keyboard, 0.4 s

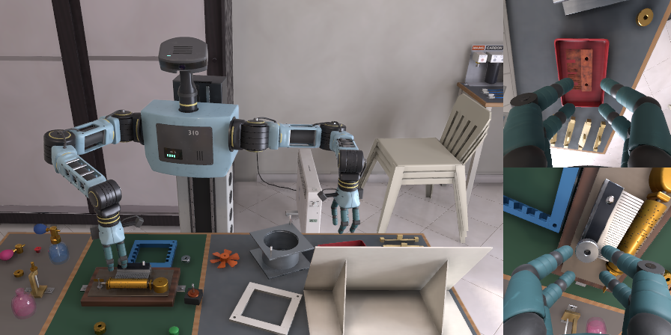R -389 851 1098, 0 100 0, 40 0 -92, 33, tips 19 -24 131, 19 25 131, -19 24 131, -19 -24 131. L 288 813 1230, 0 100 0, -19 0 98, 31, tips 19 23 131, 19 -24 131, -19 -23 131, -19 23 131. Base. Camera 1733, 0 45 89, 100 0 0

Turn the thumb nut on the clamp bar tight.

R> s1 x6 thumb 0 5 0 index 0 -5 0 middle 0 -5 0 ring 0 5 0
